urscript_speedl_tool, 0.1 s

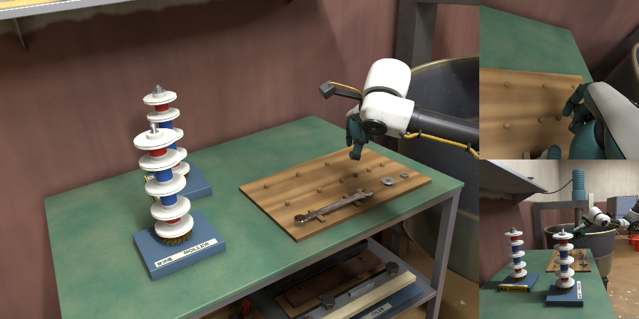R 208 422 807, -16 99 2, 12 0 99, 26, tips 16 18 106, 16 75 108, 6 44 74, -10 41 66, -21 39 59. Base. Camera 544, -5 46 89, 99 10 0

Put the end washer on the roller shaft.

speedl(in_tool([-0.194, 0.086, 0.085, -0.04, -0.29, 0.43]), a=5)
rq_move(185)
set_thumb([0.000, 0.000, 0.000])
set_index([0.000, 0.000, 0.000])
set_middle([0.000, 0.000, 0.000])
set_ring([0.000, 0.000, 0.000])
set_little([0.000, 0.000, 0.000])
set_base([0.000, 0.000, 0.00])
